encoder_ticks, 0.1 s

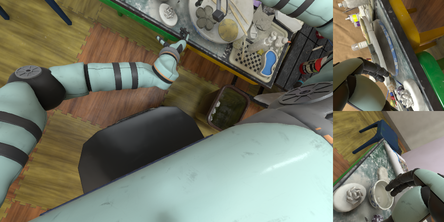R joints 31 81 -20 121 66 -50 25, 547 -308 138, 11 -14 -99, 79 62 0, 60, tips 13 3 104, 18 76 105, 4 76 105. L joints 80 1 -90 81 0 -68 36, 474 -234 68, 83 -4 -55, 5 100 0, 80, tips 13 7 104, 17 -85 105, 3 -85 105. Torso joints 11. Camera 287 -27 596, -12 -17 -98, -35 -91 21
2399,2975,1817,3429,2794,1475,2330,60,13,3,104,18,76,105,4,76,105,2959,2064,1024,2968,2052,1278,2458,80,13,7,104,17,-85,105,3,-85,105,11

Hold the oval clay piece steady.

done
